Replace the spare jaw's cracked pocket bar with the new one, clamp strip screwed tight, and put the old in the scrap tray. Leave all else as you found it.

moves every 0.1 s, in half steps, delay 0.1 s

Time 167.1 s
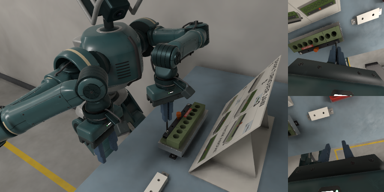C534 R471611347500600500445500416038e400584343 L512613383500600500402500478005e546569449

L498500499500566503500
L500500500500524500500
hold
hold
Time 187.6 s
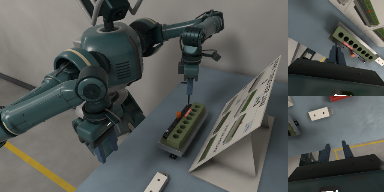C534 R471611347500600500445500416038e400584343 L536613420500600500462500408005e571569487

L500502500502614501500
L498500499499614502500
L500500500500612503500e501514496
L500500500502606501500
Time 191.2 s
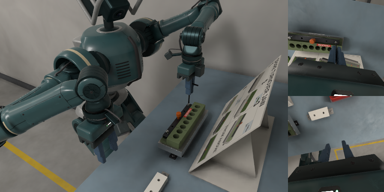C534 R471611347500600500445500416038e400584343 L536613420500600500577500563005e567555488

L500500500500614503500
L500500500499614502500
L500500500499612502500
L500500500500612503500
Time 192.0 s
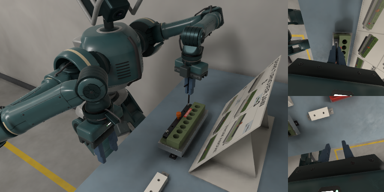C534 R471611347500600500445500416038e400584343 L536613420500600500553500415005e571565487

L500500500502614501500
L500502500500614500500e503514497
L500500500499612502500
L500500500500612503500
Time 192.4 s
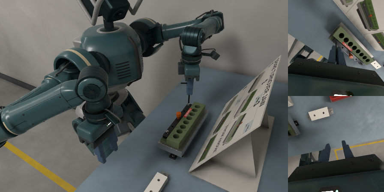C534 R471611347500600500445500416038e400584343 L536613420500600500472500404005e571569486

L500500500500614503500
L498500499502614501500
L500500500500612500500e500508494
L500500500500612503500
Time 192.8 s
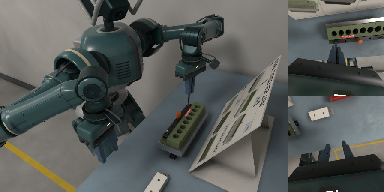C534 R471611347500600500445500416038e400584343 L536613420500600500409500458005e572572485

L500500500500606503500
L500500500500568500500
hold
hold
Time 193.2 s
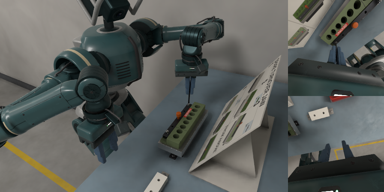C534 R471611347500600500445500416038e400584343 L536613420500600500400500508005e572574485

hold
L500508500
L500514500500492500500
L500512500500454500500
L500504500500412500500
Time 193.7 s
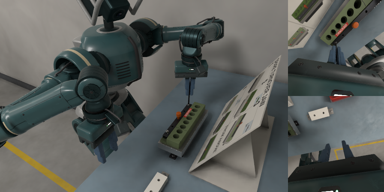C534 R471611347500600500445500416038e400584343 L536615420500600500400500501005e572575485

L500502500500392500500
L500500500501386498500e499482504
L500500500501386498500
L499500502500388497500
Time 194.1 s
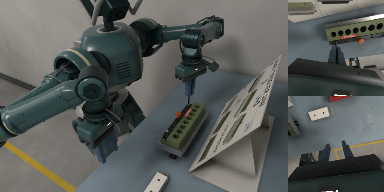C534 R471611347500600500445500416038e400584343 L537615420500600500430500428005e572572486

L499500502500388497500
L499500502498388499500
L500500500500388500500e496478505
L500500500500386500500
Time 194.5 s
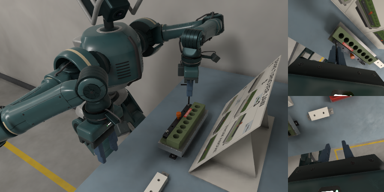C534 R471611347500600500445500416038e400584343 L536615420500600500507499400005e571568487

L498500499501386498500
L498500499500388497500
L499500502500388497500
L500500500498386499500
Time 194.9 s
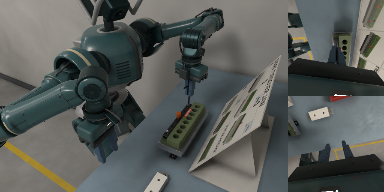C534 R471611347500600500445500416038e400584343 L536615420500600500580500440005e570564487

L500500500500388500500e493476505
L500500500500388500500
L500500500500388497500
L500500500500386497500
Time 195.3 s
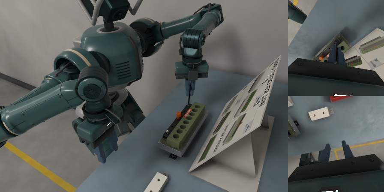C534 R471611347500600500445500416038e400584343 L536615420500600500598500519005e569559488

L500500500500386497500
L500500500501396498500
L500492500501434498500
L500486500500484500500
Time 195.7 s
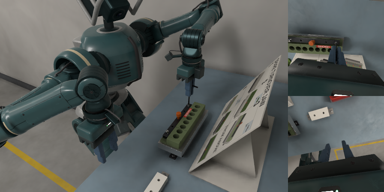C534 R471611347500600500445500416038e400584343 L536615420500600500553500585005e568555489

L500488500500544500500e500498500
L500496500500590500500e506512500
L500500500500610503500
L500500500500612503500
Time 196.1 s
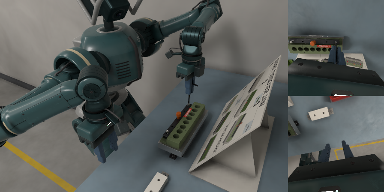C534 R471611347500600500445500416038e400584343 L536613420500600500584500554005e568558488

L500500500499612502500
L500500500499612502500
L500500500502612501500e505518497
L500500500502612501500
